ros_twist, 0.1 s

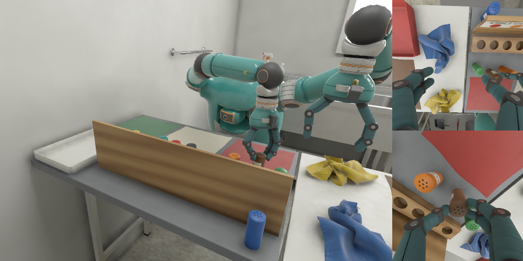R 502 211 103, 5 5 -100, -72 70 0, 28, tips 0 -23 145, 12 23 147, -12 21 147. L 562 375 226, 1 0 -100, 0 -100 0, 90, tips 0 54 146, 12 -53 147, -12 -53 147. Base. Camera 1136 316 425, -82 -42 -38, -48 88 5

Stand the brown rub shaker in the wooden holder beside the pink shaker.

right_twist: {linear: {x: -0.032, y: -0.073, z: 0.138}, angular: {x: -0.04, y: -0.07, z: -0.18}}
right_gripper: {position: 0.012}
right_thumb: {thumb_x: 0.000, thumb_y: 0.011, thumb_z: 0.000}
right_index: {index_x: 0.000, index_y: -0.011, index_z: -0.004}
right_middle: {middle_x: 0.000, middle_y: -0.011, middle_z: -0.006}
left_twist: {linear: {x: 0.000, y: 0.000, z: 0.000}, angular: {x: 0.00, y: 0.00, z: 0.00}}
left_gripper: {position: 0.091}
left_thumb: {thumb_x: 0.000, thumb_y: 0.000, thumb_z: 0.000}
left_index: {index_x: 0.000, index_y: 0.000, index_z: 0.000}
left_middle: {middle_x: 0.000, middle_y: 0.000, middle_z: 0.000}
cmd_vel: {linear: {x: 0.000, y: 0.000}, angular: {z: 0.00}}
